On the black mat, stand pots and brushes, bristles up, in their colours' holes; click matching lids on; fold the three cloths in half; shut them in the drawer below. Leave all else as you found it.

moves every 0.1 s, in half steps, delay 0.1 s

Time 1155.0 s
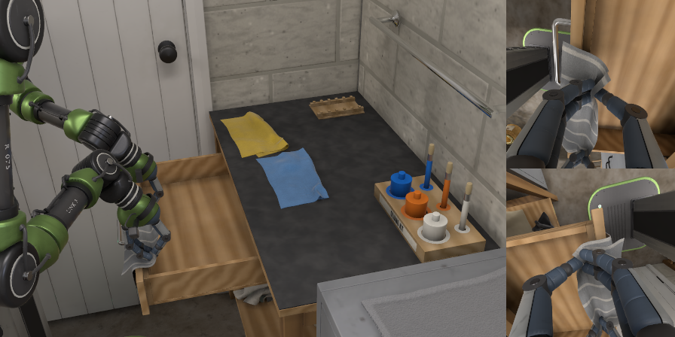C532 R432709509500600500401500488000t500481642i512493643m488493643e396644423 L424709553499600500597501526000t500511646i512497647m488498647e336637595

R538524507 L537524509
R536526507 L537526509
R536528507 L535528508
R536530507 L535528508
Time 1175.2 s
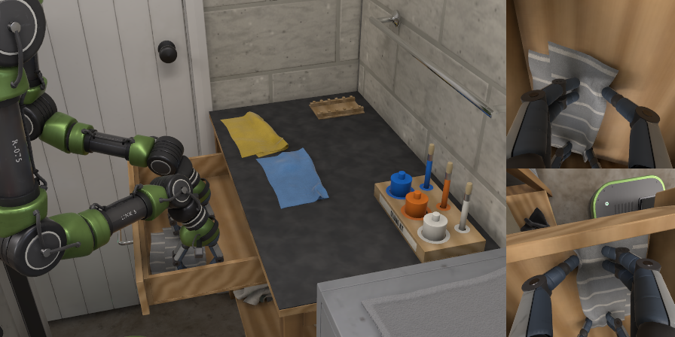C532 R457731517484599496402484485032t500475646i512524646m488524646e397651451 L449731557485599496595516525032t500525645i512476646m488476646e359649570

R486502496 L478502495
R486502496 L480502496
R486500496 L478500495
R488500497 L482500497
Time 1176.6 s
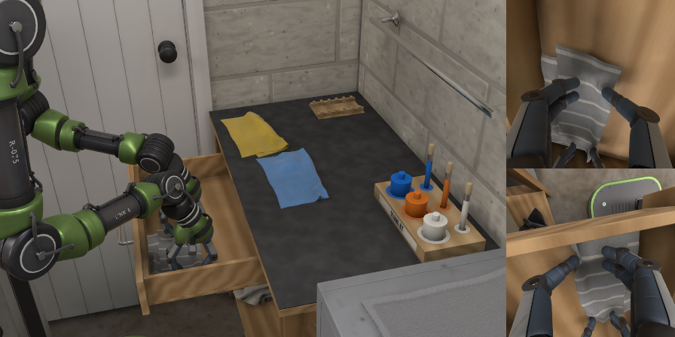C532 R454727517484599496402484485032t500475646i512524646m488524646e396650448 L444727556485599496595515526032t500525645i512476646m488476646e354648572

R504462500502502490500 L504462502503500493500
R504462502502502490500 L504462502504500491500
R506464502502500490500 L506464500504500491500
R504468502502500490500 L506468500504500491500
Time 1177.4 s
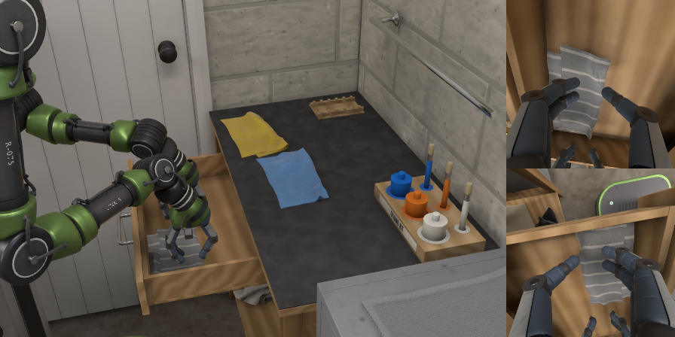C532 R456716517495600499401494485032t500475646i512524646m488524646e394650444 L446716556494600499596506526032t500525645i512476646m488476646e350647574

hold
L500500500500500500500
hold
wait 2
R506482500t500492500i500508501m500508501 L506482500t500508500i500492500m500492500
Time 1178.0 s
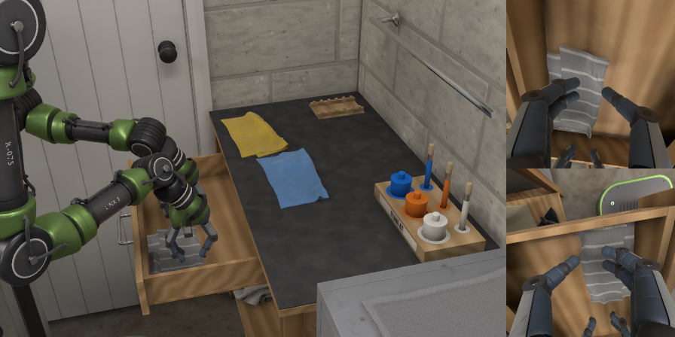C532 R456715517495600499401495485032t500475646i512524646m488524646e394650444 L446715556495600499597505525032t500525645i512476646m488476646e350647574

R513462501 L512462503
R523438503i500507500m500507500 L521436507
R530424502 L530422511
R542420505 L544418514
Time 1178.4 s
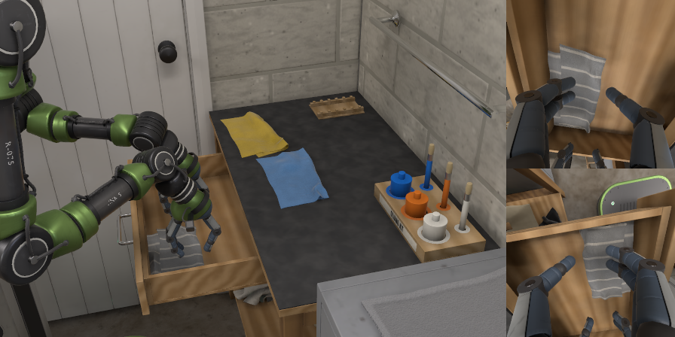C532 R459709517495600499401495485047t500467646i512531647m488531647e394650445 L449708557495600499597505525046t500532645i512469646m488469647e351647573

R553424507501500498500 L556424517501498498500
R569438512 L569438521
R580452512502498496500 L580454525502498496500
R587464515 L589466527
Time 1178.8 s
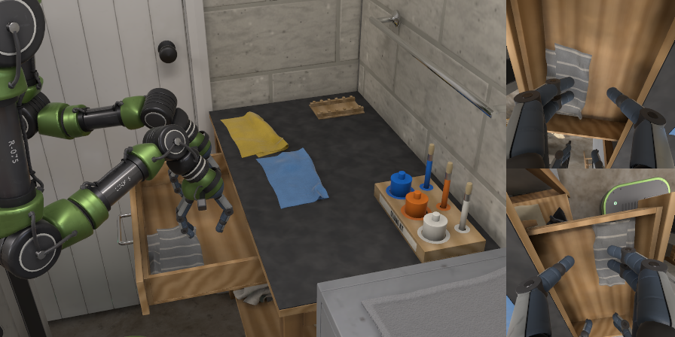C532 R466697518496600499401496485048t500467646i512532646m488532646e397651450 L457697560496600499596505526048t500533645i512468646m488468647e358649570

R591472515500498496500 L593474526500498496500
R593478517500498496500 L593478526500498494500
R593482517502498494500 L593482526
R593486517 L593486526
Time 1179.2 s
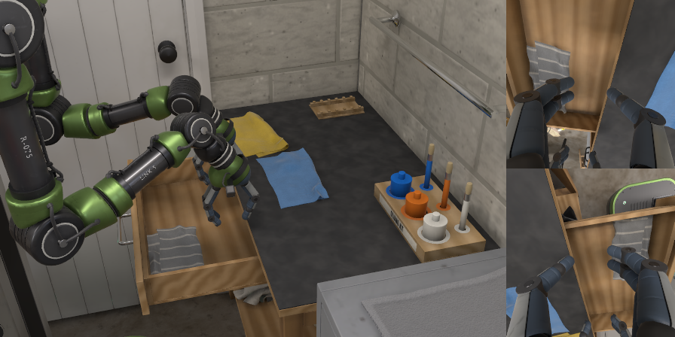C532 R484692521497600500401497484048t500467646i512532646m488532646e407651462 L475692565498600499596502527048t500533645i512468646m488468647e376651567

R593492517 L596490525502500496500
R594498518 L596498525
R594504518499500497500 L596502525
R594506518 L596506525
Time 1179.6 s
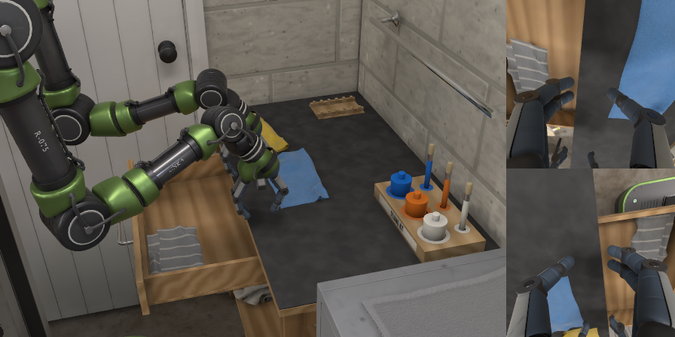C532 R501691525499600500401499483048t500467646i512532646m488532646e418650470 L492691569499600500596501527048t500533645i512468646m488468647e392651567

R594508520 L597508523
R594508520 L595508523
R592508519 L594508524
R584508516 L587508521
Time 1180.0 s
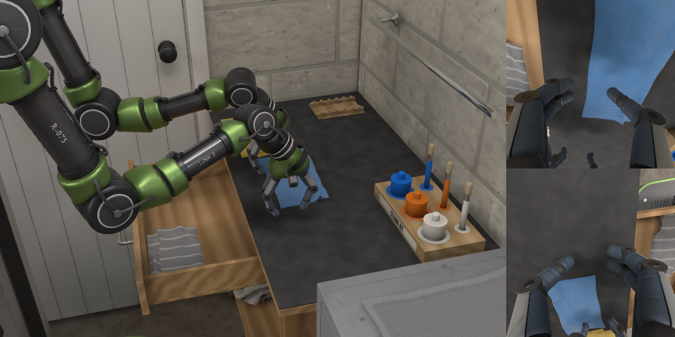C532 R517693528499600500401499483048t500467646i512532646m488532646e431646477 L508693574499600500596501527048t500533645i512468646m488468647e408647567

R575506517 L577506519
R560504512 L561504515
R544502510 L547502513
R526500505 L527500507
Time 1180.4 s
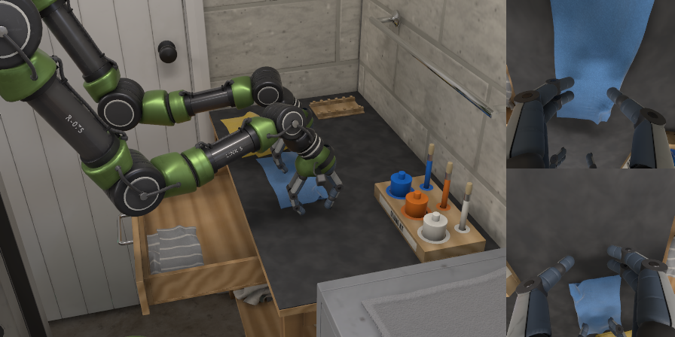C532 R530694531499600500401499483048t500467646i512532646m488532646e440641482 L521694577499600500596501527048t500533645i512468646m488468647e419642569

hold
hold
R498498499
hold
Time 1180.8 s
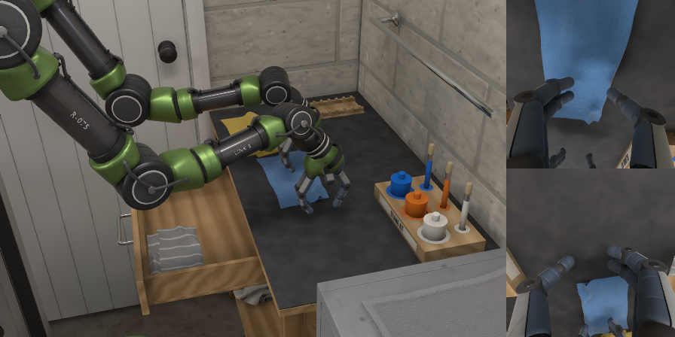C532 R532694531499600500401499483048t500467646i512532646m488532646e442640483 L524695578500600500596501527048t500533645i512468646m488468647e421642569

hold
B501504500
B504516500
B507531500
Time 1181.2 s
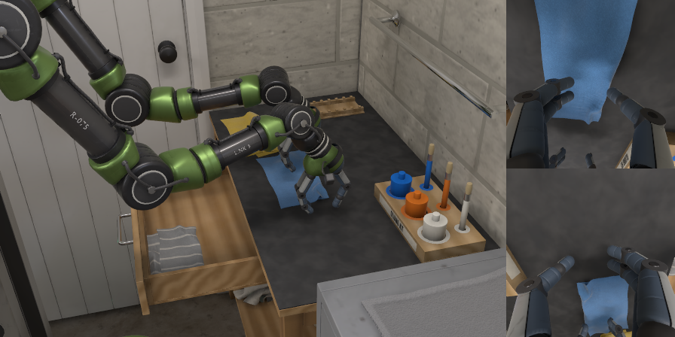C532 R532694532500600500401500483048t500467646i512532646m488532646e441640483 L524694578500600500596500527048t500533645i512468646m488468647e421642569

B510543500
B511548500
B510545500
B508535500
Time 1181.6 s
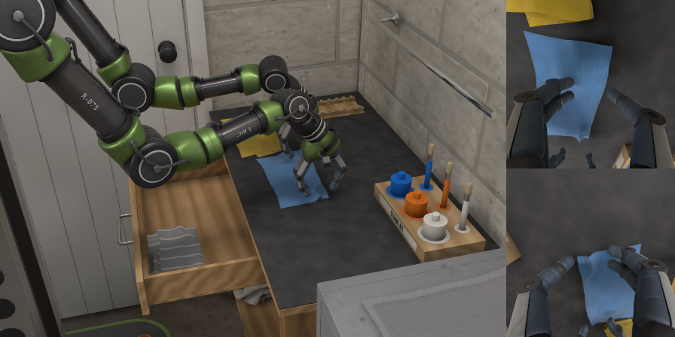C532 R532695553500600500401500483048t500467646i512532646m488532646e442640501 L524695599500600499596500527048t500533645i512468646m488468647e421642587

B505519500
hold
hold
hold
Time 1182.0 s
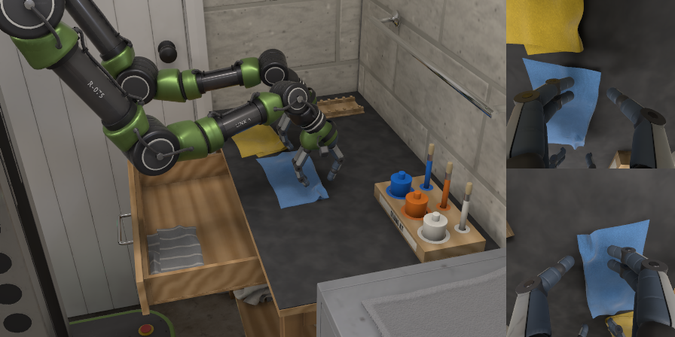C532 R532694558500600500401500483048t500467646i512532646m488532646e441641510 L524694605500600500596500527048t500533645i512468646m488468647e421642596

hold
hold
hold
hold
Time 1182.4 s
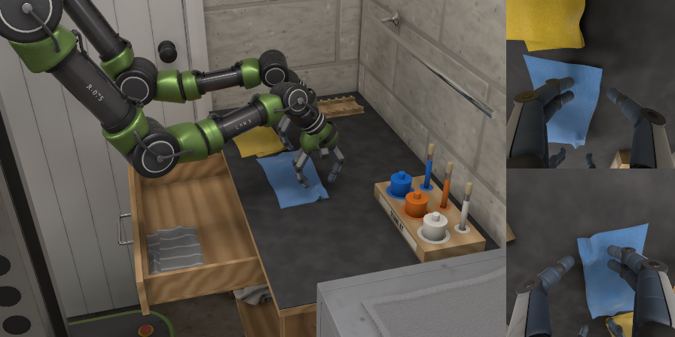C532 R532695559500600500401500483048t500467646i512532646m488532646e441640510 L524695605500600500596500527048t500533645i512468646m488468647e421642596

hold
hold
hold
hold
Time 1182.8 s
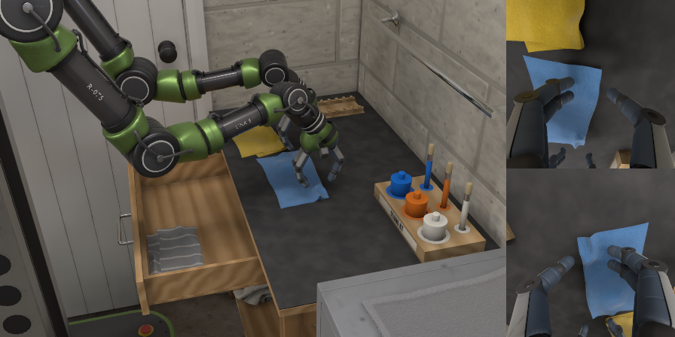C532 R532694559500600500401500483048t500467646i512532646m488532646e441640510 L524694605500600500596500527048t500533645i512468646m488468647e421642596

hold
R497504501 L498504499
R498508499499500502500 L497508497499500502500
R500516500498500504500 L498516495500500504500
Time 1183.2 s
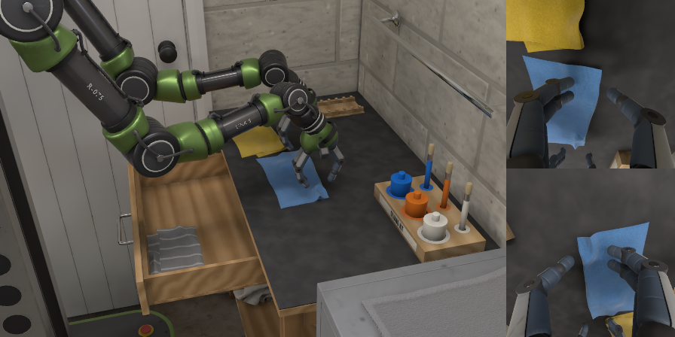C532 R532695559500600500401500483048t500467646i512532646m488532646e441640510 L524695605500600500596500527048t500533645i512468646m488468647e421642596

R500520500 L498520495500500506500
R501524503500500504500 L500524496500500506500
R499524502500500504500 L499522497498500506500
R499518502498500504500 L497518497
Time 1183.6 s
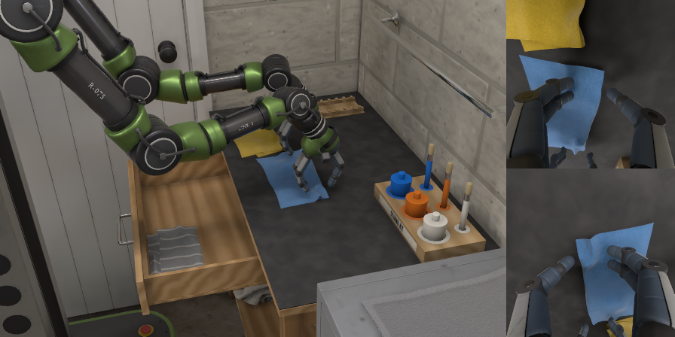C532 R533699560497600499401497483048t500467646i512532646m488532646e443639511 L524699604496600499596504527048t500533645i512468646m488468647e423641596

R500512500 L496512498498500504500
R500506500499500502500 L497506497
hold
R498500499 L499502497
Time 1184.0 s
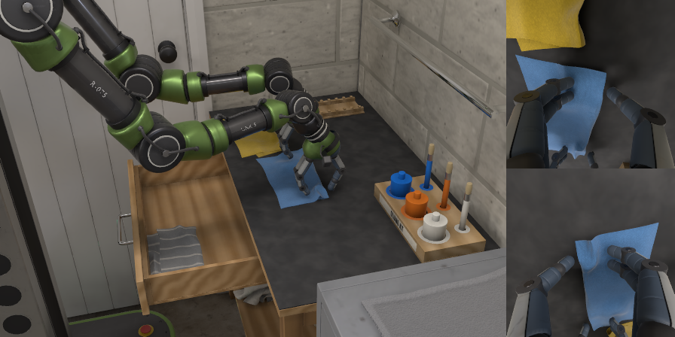C532 R533701560495600499402495483048t500467646i512532646m488532646e444639512 L524701604494600498596506527048t500533645i512468646m488468647e424640596

L498500499
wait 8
R498500499 L498500499
R498502499 L498502499
L498504499
